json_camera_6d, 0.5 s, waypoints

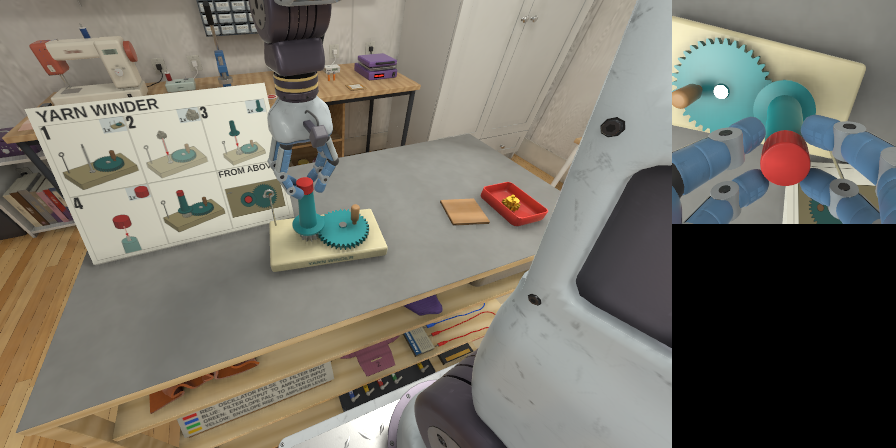R -55 -74 487, 0 72 69, -90 30 -31, 21, tips 18 -18 147, 18 18 147, -18 18 146, -18 -18 147. Camera 451, 0 -72 -69
{"arm": {"position": [-0.055, -0.074, 0.487], "rotation": [0.434, 0.627, -0.647, -0.901, 0.298, -0.315], "gripper": 0.021, "thumb": [0.018, -0.018, 0.147], "index": [0.018, 0.018, 0.147], "middle": [-0.018, 0.018, 0.146], "ring": [-0.018, -0.018, 0.147]}}

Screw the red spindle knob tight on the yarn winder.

{"arm": {"position": [-0.055, -0.074, 0.487], "rotation": [0.999, 0.038, -0.034, -0.051, 0.694, -0.718], "gripper": 0.012, "thumb": [0.018, -0.012, 0.147], "index": [0.018, 0.012, 0.147], "middle": [-0.018, 0.013, 0.146], "ring": [-0.018, -0.013, 0.147]}}
